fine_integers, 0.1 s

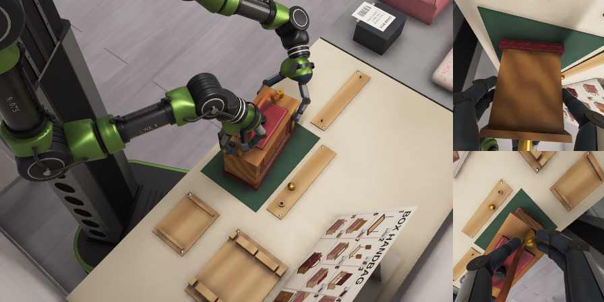R 394 -16 965, 0 0 -100, -92 -40 0, 24, tips 0 -21 145, 12 21 146, -12 20 147. L 454 179 872, -26 -77 -59, 95 -32 0, 96, tips 0 57 145, 12 -56 147, -12 -56 147. Base. Camera 551 -637 2039, -15 48 -86, 97 24 -4
39396,-1580,96465,26289,-17188,28,2417,0,-2082,14532,1152,2055,14618,-1152,2034,14699,45355,17932,87207,19603,13975,-9964,9571,0,5719,14512,1151,-5571,14666,-1152,-5554,14665,0,0,0

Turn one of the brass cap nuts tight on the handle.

39387,-1622,96514,26336,-17143,24,2428,0,-2041,14526,1151,2111,14611,-1152,2005,14693,45343,17909,87194,19603,13977,-9963,8067,0,5356,14610,1151,-5261,14673,-1151,-5237,14683,-2,-15,-3
